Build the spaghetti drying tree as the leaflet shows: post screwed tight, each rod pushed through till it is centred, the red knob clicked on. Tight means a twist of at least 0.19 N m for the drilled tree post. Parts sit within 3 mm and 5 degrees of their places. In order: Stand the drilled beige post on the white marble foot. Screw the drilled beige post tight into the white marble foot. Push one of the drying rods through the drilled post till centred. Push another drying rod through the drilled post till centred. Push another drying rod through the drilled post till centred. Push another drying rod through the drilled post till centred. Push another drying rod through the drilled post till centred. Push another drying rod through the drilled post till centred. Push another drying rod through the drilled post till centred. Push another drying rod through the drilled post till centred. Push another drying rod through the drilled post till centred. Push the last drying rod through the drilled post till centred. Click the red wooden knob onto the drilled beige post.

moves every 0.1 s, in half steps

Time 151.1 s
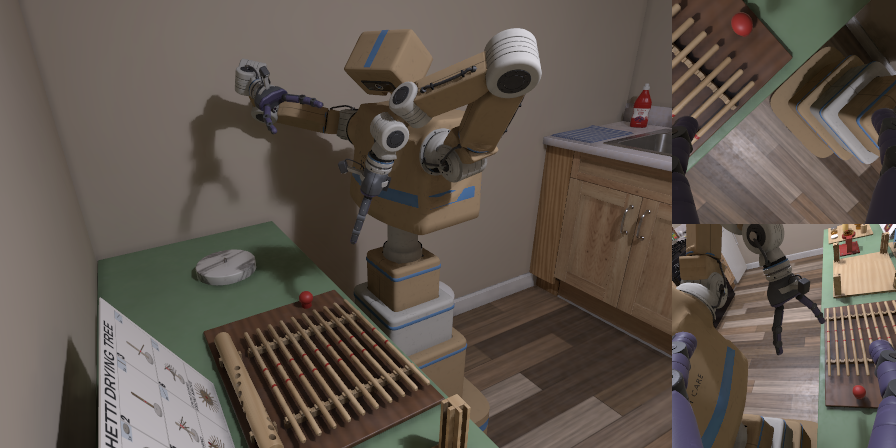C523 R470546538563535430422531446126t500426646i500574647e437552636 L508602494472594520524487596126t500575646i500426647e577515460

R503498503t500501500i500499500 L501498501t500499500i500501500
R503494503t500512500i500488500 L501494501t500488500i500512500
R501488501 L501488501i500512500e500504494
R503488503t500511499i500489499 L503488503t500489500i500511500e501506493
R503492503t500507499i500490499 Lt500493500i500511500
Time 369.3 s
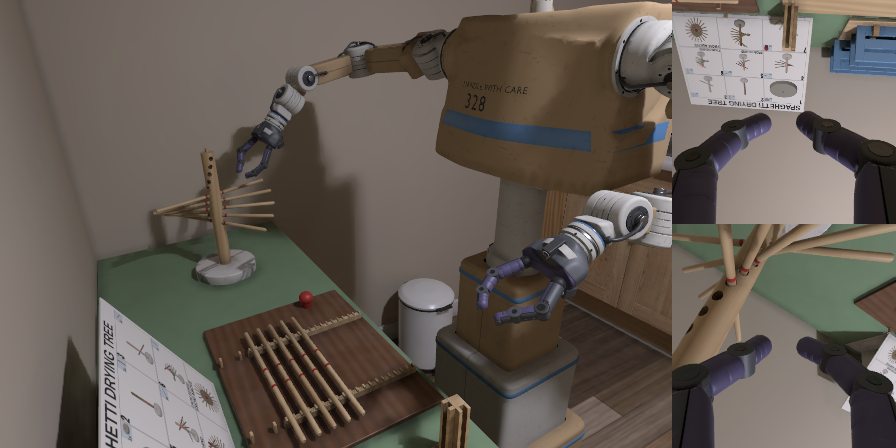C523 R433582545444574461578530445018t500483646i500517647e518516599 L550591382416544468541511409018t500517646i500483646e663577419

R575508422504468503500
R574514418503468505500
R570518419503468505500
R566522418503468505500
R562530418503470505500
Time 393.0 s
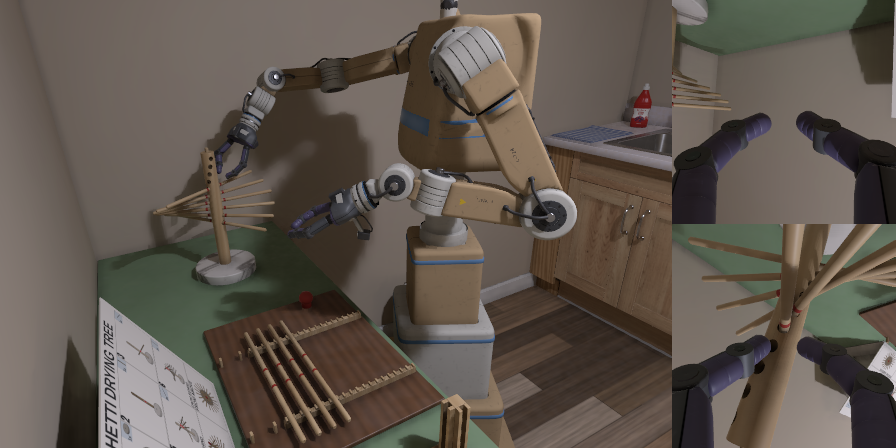C523 R412587559453576456585525454019t500482646i500518647e495528612 L472591462412544516488511401018t500517646i500483647e589576435

R492530495506504498500
R496526500
R498516501503500501500
hold
hold
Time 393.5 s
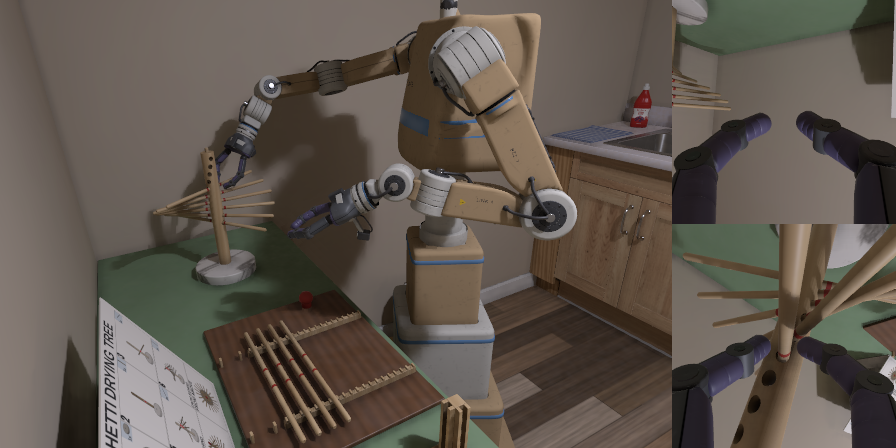C523 R410593558453578459585526453019t500482646i500518647e494529606 L472591462412544516488511401018t500517646i500483647e589576435

hold
Rt500504501i500494500
hold
Rt500504500
Rt500506500i500494500
Rt500506500i500494500
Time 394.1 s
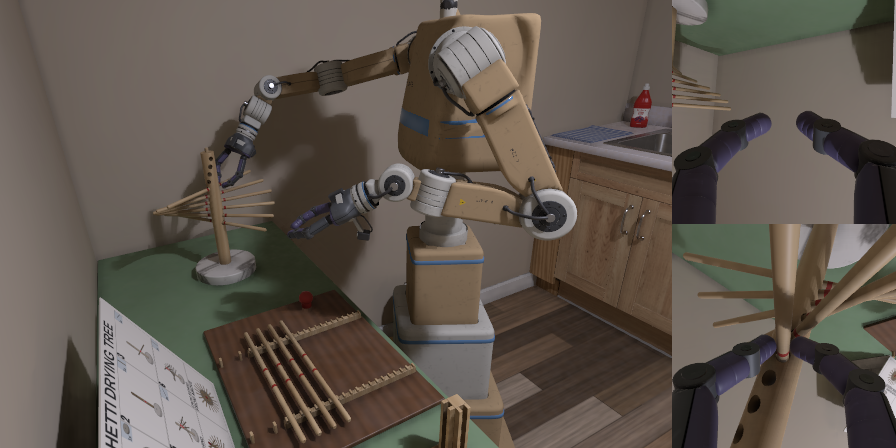C523 R410593558453578459584526453009t500486646i500512647e494529607 L472591462412544516488511401018t500517646i500483647e589576435

Rt500503500i500497500
Rt500503498i500493497
Rt500506496i500488494
Rt500510495i500484492
Ri500486493
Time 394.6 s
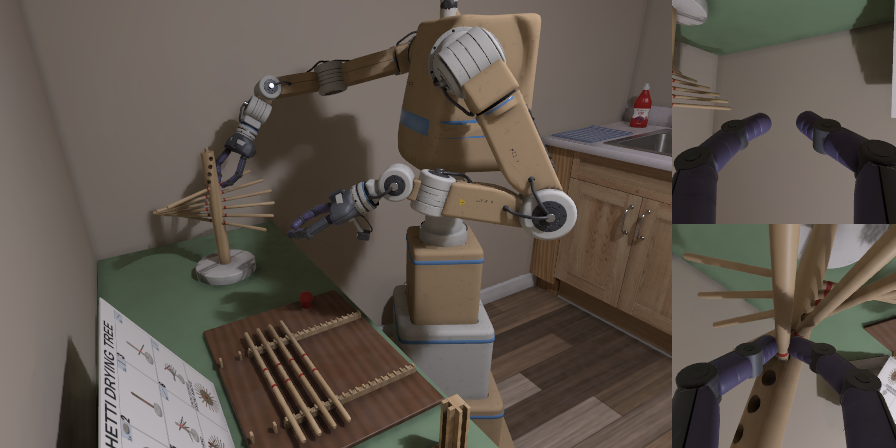C523 R410593558453578459584526453005t500488646i500510647e494529607 L472591462412544516488511401018t500517646i500483647e589576435

Rt500511495i500485493
Rt500511496
R501498497
hold
hold
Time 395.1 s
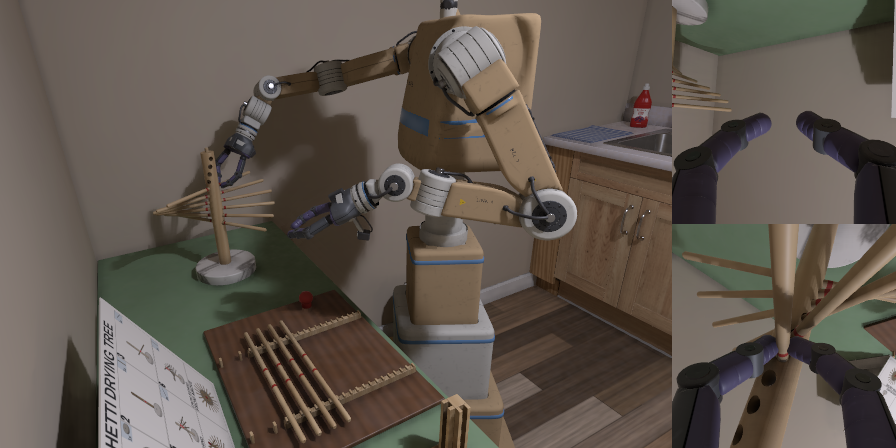C523 R410593558453578459584526453005t500488646i500509646e494529606 L472591462412544516488511401018t500517646i500483647e589576435

hold
Rt500505498i500493497
Rt500500499i500499500
Rt500498500i500502500
Rt500496500i500504500
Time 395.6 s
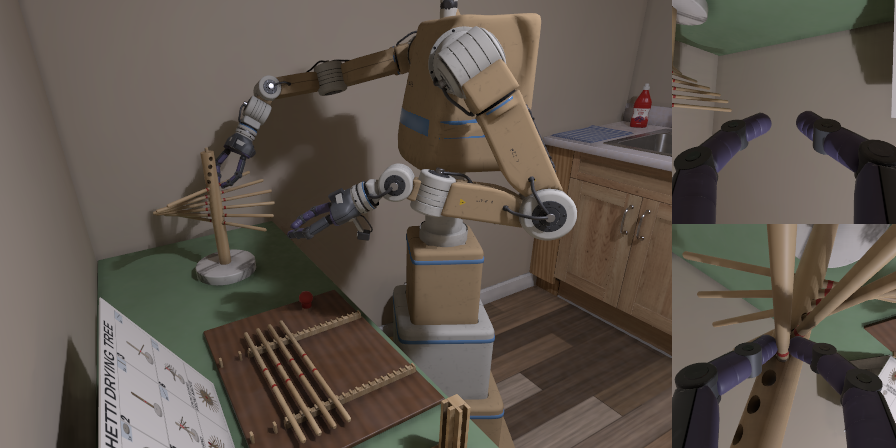C523 R410593558453578459584526453008t500487646i500511647e494529606 L472591462412544516488511401018t500517646i500483647e589576435

Rt500494500i500507500
Ri500507500
R504496499t500498500i500504500
hold
R506488500
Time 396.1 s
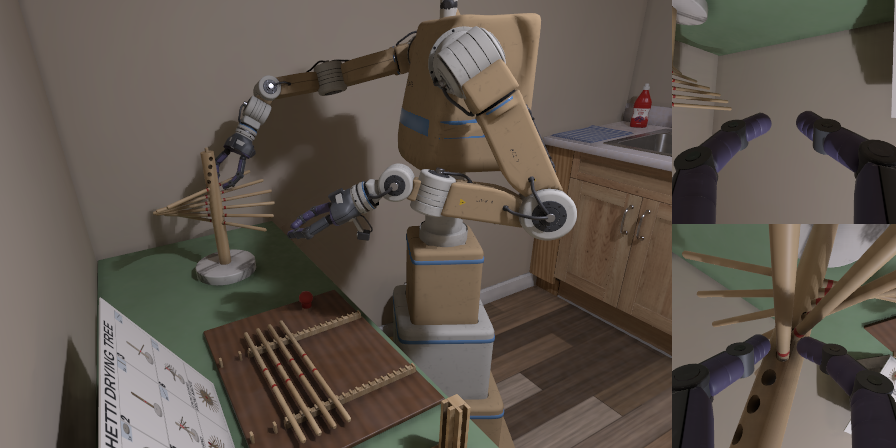C523 R410593557453578459584526453019t500482646i500517647e494529606 L472591462412544516488511401018t500517646i500483647e589576435

R511472502
R519454504
R526440507
R524446508
R515470505
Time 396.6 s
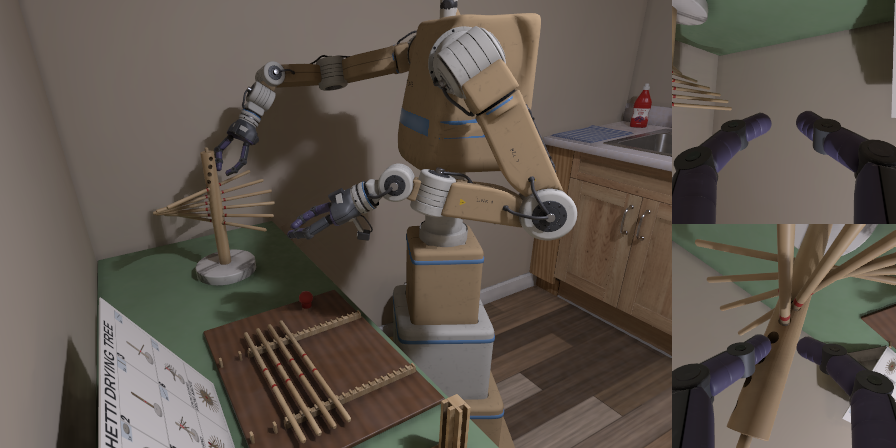C523 R414582559452578459584527453019t500482646i500517647e495526613 L472591462412544516488511401018t500517646i500483647e589576435

hold
hold
hold
hold
E502500
E518500
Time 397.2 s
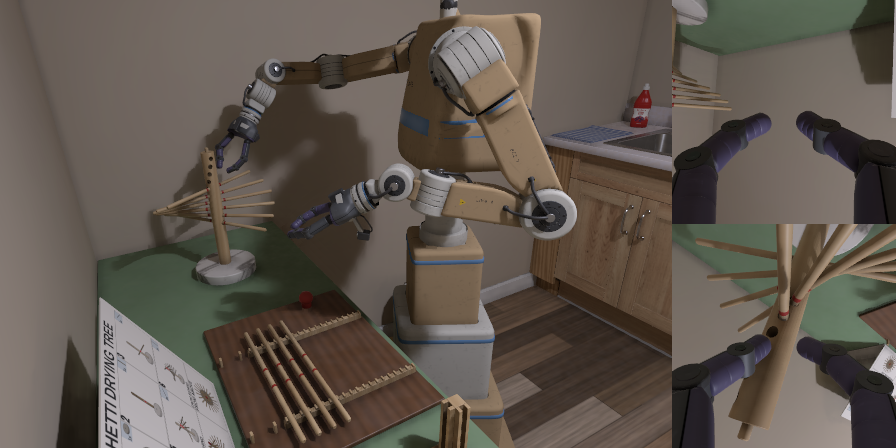C523 R414581559453578459584526453019t500482646i500517647e495525614 L472591462412544516488511401018t500517646i500483647e589576435

E548500
E583500
E611500
E624500
E618500
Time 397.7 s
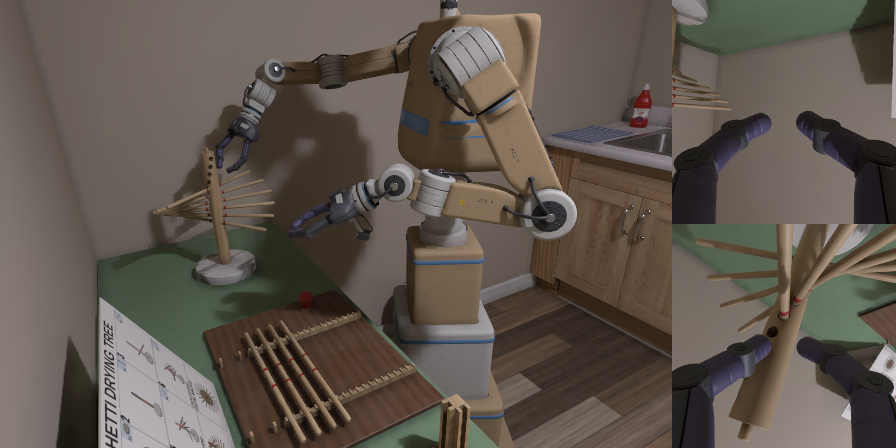C523 R414581559453578459584526453019t500482646i500517647e495525614 L472591462412544516488511401018t500517646i500483647e589576435

E596500
E561500
hold
hold
hold
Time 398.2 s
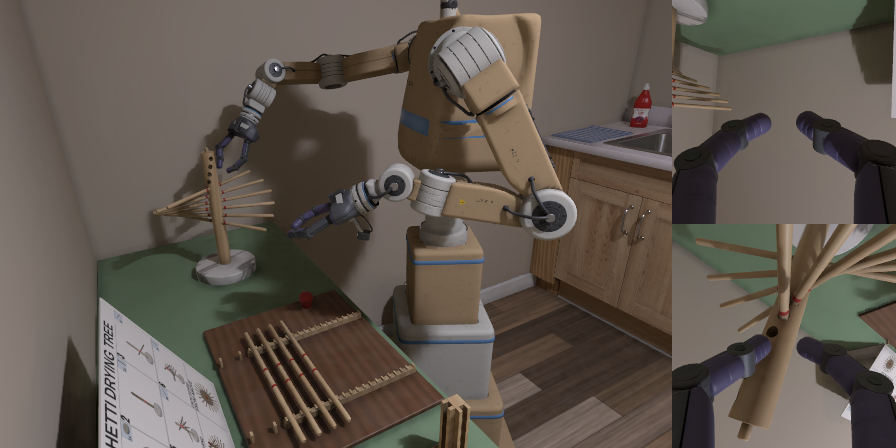C523 R414581559453578459584526453019t500482646i500517647e495525614 L472591462412544516488511401018t500517646i500483647e589576435

hold
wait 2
R528478500
R553458498
R565448500
R561452499
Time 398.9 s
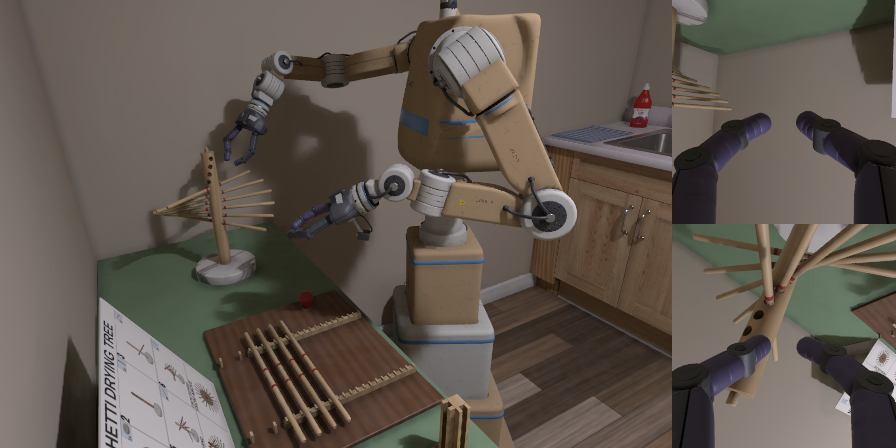C523 R423575558452578459584527453019t500482646i500517647e498525621 L472591462412544516488511401018t500517646i500483647e589576435

R538470498
hold
hold
hold
R504496501
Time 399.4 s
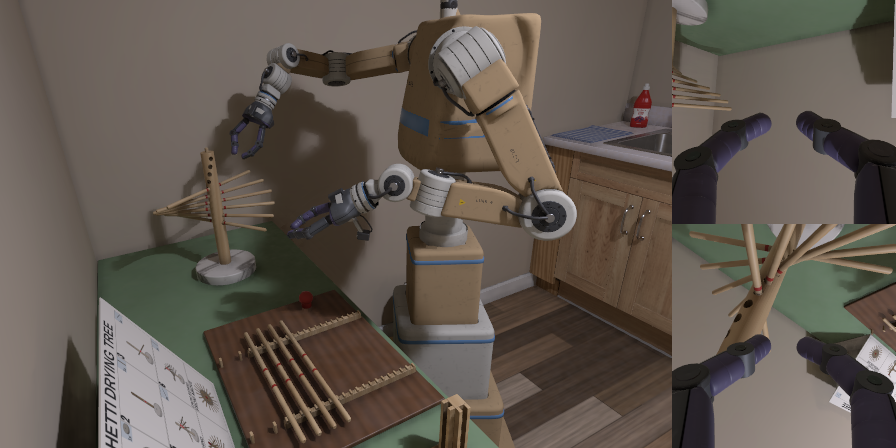C523 R427572558453578459584526453019t500482646i500517647e498524623 L472591462412544516488511401018t500517646i500483647e589577435

R505498498
R510504487496498500500
R514510471493494501500
R522518457488490502500
R528522442486488503500e507546492
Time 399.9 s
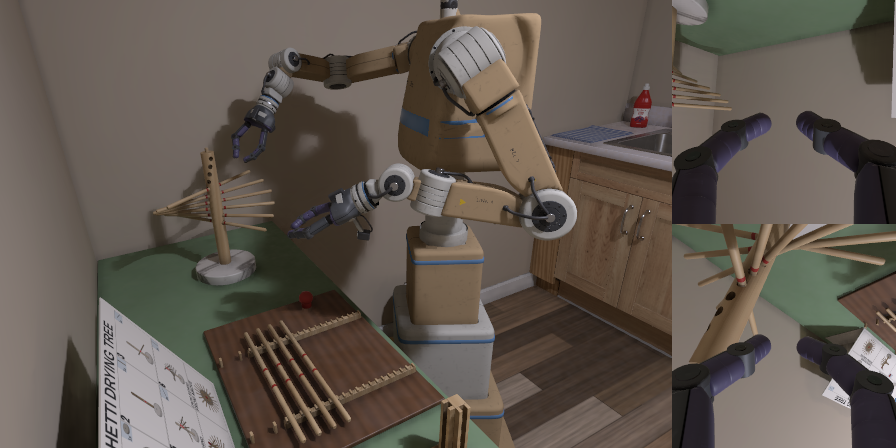C523 R429574552454576453586525455019t500482646i500517647e499527623 L472591462412544516488511401018t500517646i500483647e589576435

R535524434481488505500e513562490
R543522425476488506500e520574489
R547518422472490506500e528580490
R551512421469494507500e538588487
R555506427465498507500e549594485
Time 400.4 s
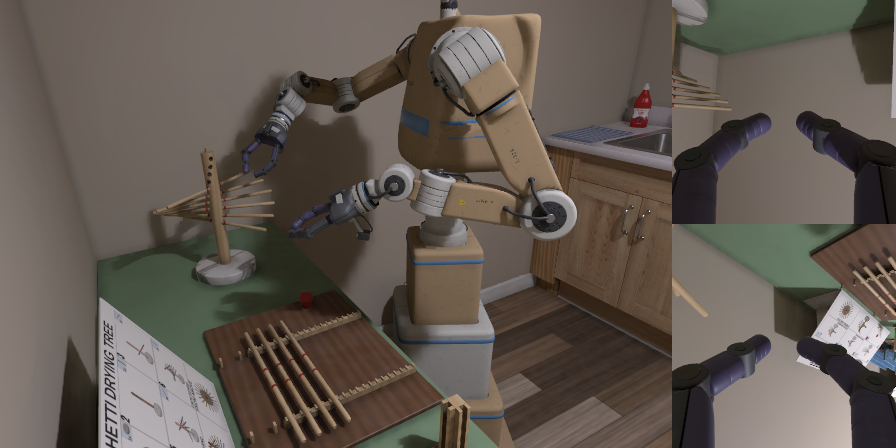C523 R440579533456562435589519459019t500482646i500517647e505546620 L472591462412544516488511401018t500517646i500483647e589577435

R553496439463502507500e562594486
R548490455460508508500e575596485
R542486476461516506500e586592485
R537484500462524504500e597586483
R532486522464530503500e611582482
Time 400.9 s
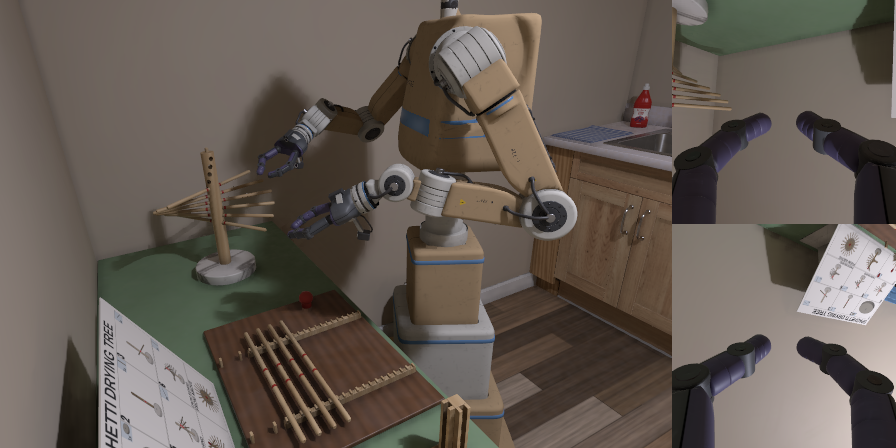C523 R451576523446536424583508445019t500482646i500517647e524570616 L472591462412544516488511401018t500517646i500483647e589576435

R527490545470536501500e619570479
R522498567474542496500e623556478
R523508587479546494500e629544479
R528518602484546491500e629532479
R533526615489548489500e629520479
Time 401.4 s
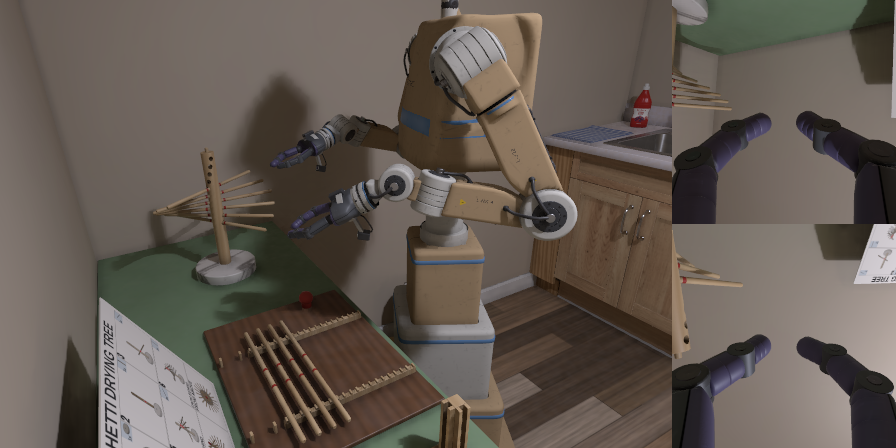C523 R457577542422524441558490419019t500482646i500517647e555583611 L472591462412544516488511401018t500517646i500483647e589577435

R540532620494548487500e625506479
R546534616501544487500e614496479
R551532613503542486500e606488478
R554530606504538484500e594484480
R554526595506532485500e582480479
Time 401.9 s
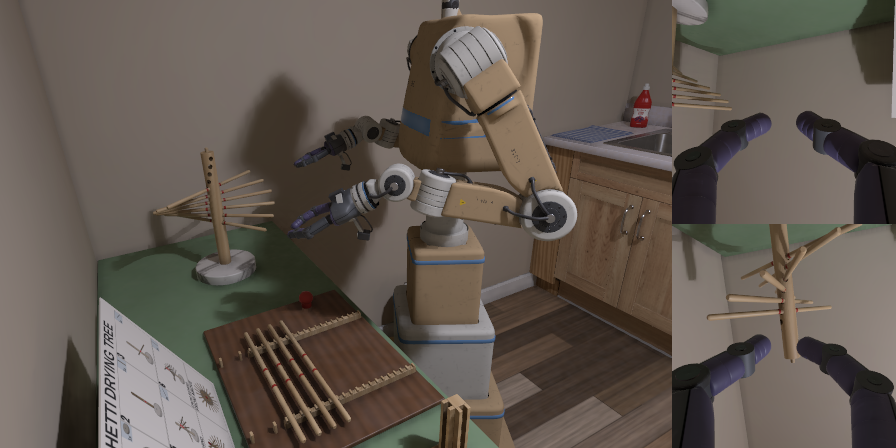C523 R468586573410534474522485404019t500482646i500517647e584581608 L472591462412544516488511401018t500517646i500483647e589577435

R550522580507526488500e568480480
R545516565506522490500e554480483
R536510551506518491500e542484487
R524506536504512495500
R514504519501508496500
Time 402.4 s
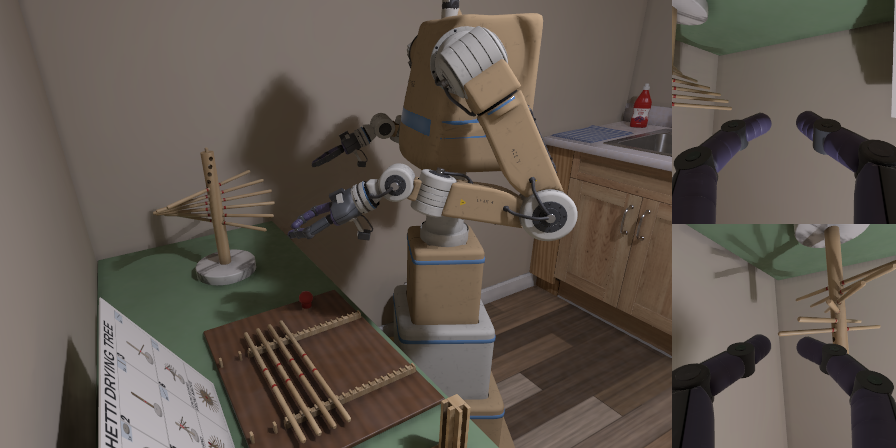C523 R479591589410543492504489401019t500482646i500517647e597576606 L473591462412544516488511401018t500517646i500483647e589577435

R504500506
hold
hold
hold
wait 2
R498498499
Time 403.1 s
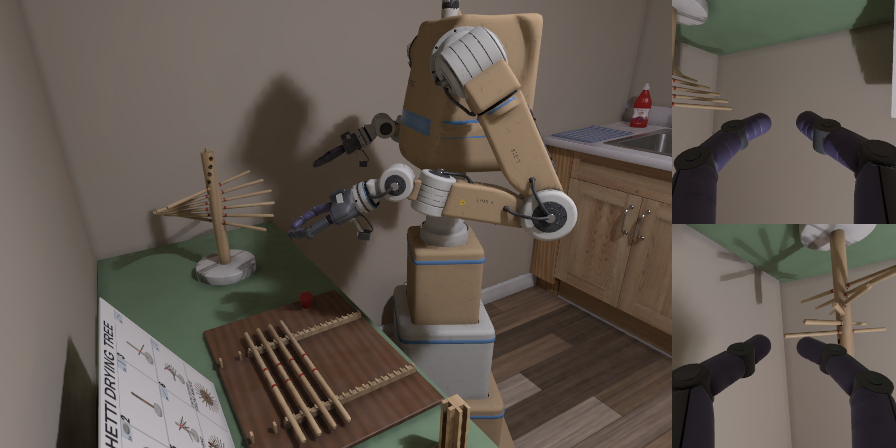C523 R479591590410544493502489401019t500482646i500517647e598576605 L473591462412544516488511401018t500517646i500483647e589577435

hold
hold
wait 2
L499500508500502500500
L492504525501508503500e486504488
L488508545500516504500e473504470
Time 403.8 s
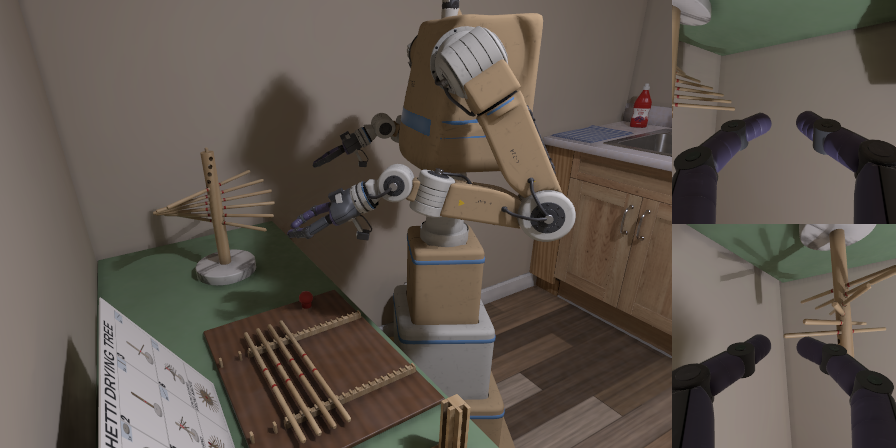C523 R479591590410544493502489401019t500482646i500517647e598577605 L472592464412544518485511402018t500517646i500483647e588577435

L488514562500522506500e461504458
L489526575500530506500e450502448
L498540581495534507500e439498439
L510558577489538506500e428490428
L521576560483540506500e423480419
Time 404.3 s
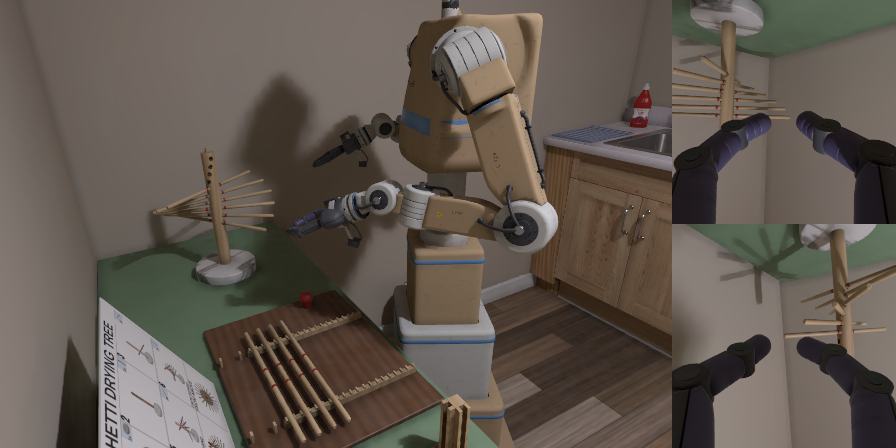C523 R479591590411544493502489401019t500482646i500517647e598577605 L470601484417540539460506409018t500517646i500483647e574577422

L530594532477540504500e420470416
L538608492469540503500e420456416
L542616448462536502500e424444415
L541614402458532502500e433434421
L538604364455528504500e443426427
